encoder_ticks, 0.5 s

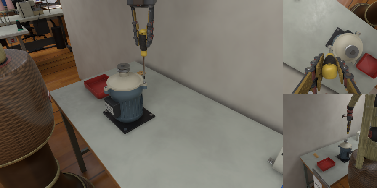R joints 15 12 30 89 0 49 116, 584 -150 385, 0 0 -100, -75 66 0, 31. Torso joints 377. Base. Camera 278 -806 623, 33 76 -55, 90 -43 -5
2222,2189,2387,3058,2051,2605,3366,31,377,0,0,2048

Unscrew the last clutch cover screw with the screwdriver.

2222,2198,2397,3060,2049,2586,3083,0,377,0,0,2048
